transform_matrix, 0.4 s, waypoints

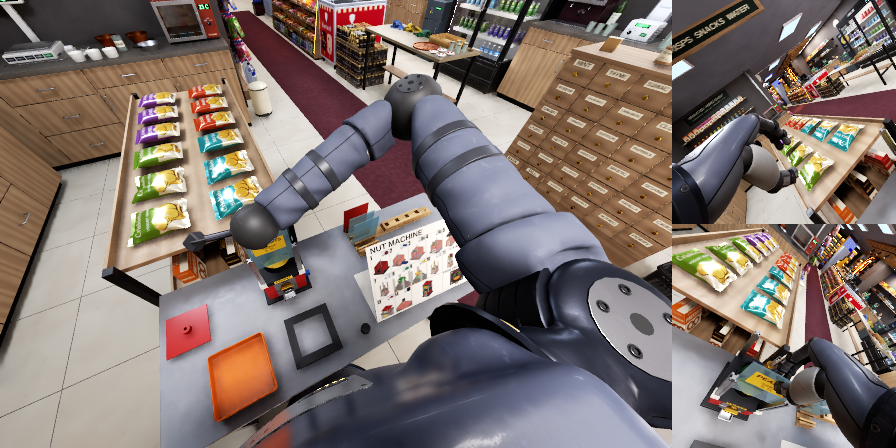R 483 -16 355, 7 0 -100, 99 -14 6, 0, tips 15 38 125, 24 53 125, 6 54 125, -10 41 61, -22 40 55. L 460 370 561, 52 -25 -82, -74 35 -57, 35, tips 15 -22 124, 24 -71 125, 7 -71 125, -10 -40 66, -22 -39 59. Base. Head -27 52. Camera 117 -33 823, 55 -28 -79, -45 -89 0
right matrix: 0.143 0.988 0.065 0.483 0.990 -0.143 -0.003 -0.016 0.007 0.065 -0.998 0.355; gripper: 0.000; thumb: 0.015 0.038 0.125; index: 0.024 0.053 0.125; middle: 0.006 0.054 0.125; ring: -0.010 0.041 0.061; little: -0.022 0.040 0.055
left matrix: -0.427 -0.743 0.515 0.460 -0.904 0.350 -0.246 0.370 0.002 -0.571 -0.821 0.561; gripper: 0.035; thumb: 0.015 -0.022 0.124; index: 0.024 -0.071 0.125; middle: 0.007 -0.071 0.125; ring: -0.010 -0.040 0.066; little: -0.022 -0.039 0.059
base: 0.000 0.000 0.000
head: -0.465 0.909

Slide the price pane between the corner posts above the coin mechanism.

right matrix: 0.157 0.986 0.064 0.483 0.988 -0.157 -0.004 -0.017 0.006 0.064 -0.998 0.331; thumb: 0.016 0.043 0.123; index: 0.023 0.051 0.125; middle: 0.006 0.052 0.125; little: -0.021 0.040 0.056
left matrix: -0.427 -0.743 0.515 0.460 -0.904 0.350 -0.245 0.370 0.002 -0.571 -0.821 0.561; gripper: 0.034; little: -0.021 -0.039 0.059
